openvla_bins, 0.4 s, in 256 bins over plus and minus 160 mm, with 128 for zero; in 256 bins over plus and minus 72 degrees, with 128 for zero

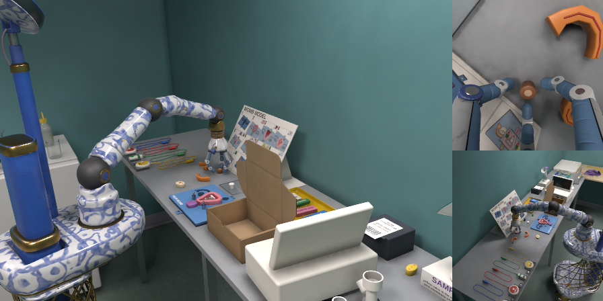R -28 79 1981, 6 94 34, -74 -19 65, 45, tips 0 -31 146, 27 15 147, -27 15 147. Base. Camera 1657, -5 -94 -34

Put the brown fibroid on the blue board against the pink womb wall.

128 128 128 128 128 128 51 128 133 128 125 127 128 131 126 128 128 128 128
